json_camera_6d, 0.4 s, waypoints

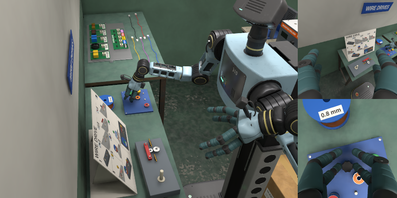R -115 -13 1634, -39 71 59, 5 -62 78, 18, tips 19 -18 131, 19 17 131, -19 19 132, -19 -20 132. L 167 87 768, -81 21 55, 29 -67 68, 112, tips 19 66 131, 19 -66 131, -19 -66 131, -19 66 131. Base. Camera 1056, 1 -78 -62
{"right": {"position": [-0.115, -0.013, 1.634], "rotation": [-0.921, -0.332, -0.203, 0.053, -0.624, 0.780], "gripper": 0.018, "thumb": [0.019, -0.018, 0.131], "index": [0.019, 0.017, 0.131], "middle": [-0.019, 0.019, 0.132], "ring": [-0.019, -0.020, 0.132]}, "left": {"position": [0.167, 0.087, 0.768], "rotation": [-0.505, -0.715, -0.483, 0.291, -0.668, 0.685], "gripper": 0.112, "thumb": [0.019, 0.066, 0.131], "index": [0.019, -0.066, 0.131], "middle": [-0.019, -0.066, 0.131], "ring": [-0.019, 0.066, 0.131]}, "base": [0.000, 0.000, 0.000]}

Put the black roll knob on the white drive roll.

{"right": {"position": [-0.105, -0.027, 1.579], "rotation": [-0.832, 0.023, -0.554, -0.401, -0.715, 0.573], "gripper": 0.019, "thumb": [0.019, -0.017, 0.131], "index": [0.019, 0.017, 0.131], "middle": [-0.019, 0.016, 0.131], "ring": [-0.019, -0.016, 0.132]}, "left": {"position": [0.167, 0.087, 0.768], "rotation": [-0.505, -0.716, -0.483, 0.291, -0.668, 0.685], "gripper": 0.112, "thumb": [0.019, 0.066, 0.131], "index": [0.019, -0.066, 0.131], "middle": [-0.019, -0.066, 0.131], "ring": [-0.019, 0.066, 0.131]}, "base": [0.000, 0.000, 0.000]}
